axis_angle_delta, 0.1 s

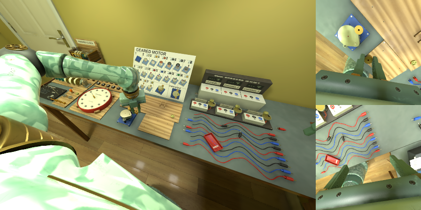R 519 -355 232, 0 0 -100, 0 -100 0, 110. L 395 312 94, 0 0 -100, 68 -73 0, 20. Base. Camera 147 39 533, 58 33 -74, 49 -87 0

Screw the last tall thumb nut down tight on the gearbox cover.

right position: 0.0 0.0 0.0; rotation: -0.79 -0.61 -0.01 0.1
left position: -3.1 3.6 -0.1; rotation: -0.01 0.01 1.00 25.5; gripper: 0.0
base: 0.0 0.0 0.0
